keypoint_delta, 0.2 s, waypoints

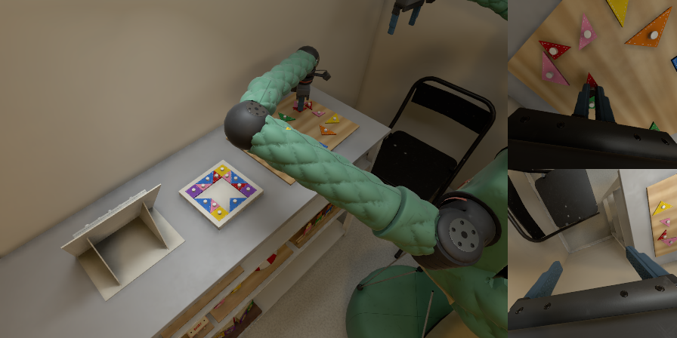R 551 606 1246, 0 100 0, -81 0 -58, 110. L 179 847 1076, 0 100 0, -10 0 -100, 11. Camera 912, 0 75 66, 100 1 0

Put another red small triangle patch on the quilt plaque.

R500501500499499500499499500 L475493461499499504505499494
